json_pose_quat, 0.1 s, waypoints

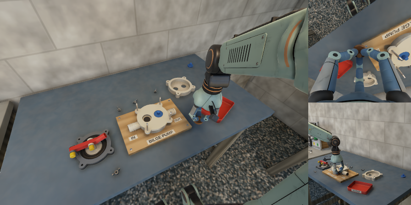R 281 -120 109, 1 1 -100, 85 52 1, 9, tips 0 -13 145, 11 6 144, -11 6 145. Base. Camera 54 178 546, 62 -28 -73, -41 -91 0
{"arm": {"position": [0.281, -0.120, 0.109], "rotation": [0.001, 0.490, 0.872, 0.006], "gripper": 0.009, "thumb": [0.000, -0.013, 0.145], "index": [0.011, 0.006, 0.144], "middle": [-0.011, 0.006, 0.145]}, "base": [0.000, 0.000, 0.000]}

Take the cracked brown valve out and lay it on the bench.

{"arm": {"position": [0.267, -0.145, 0.067], "rotation": [0.003, 0.488, 0.873, 0.002], "gripper": 0.000, "thumb": [0.000, -0.008, 0.143], "index": [0.004, 0.003, 0.142], "middle": [-0.003, 0.002, 0.141]}, "base": [0.001, 0.000, 0.000]}
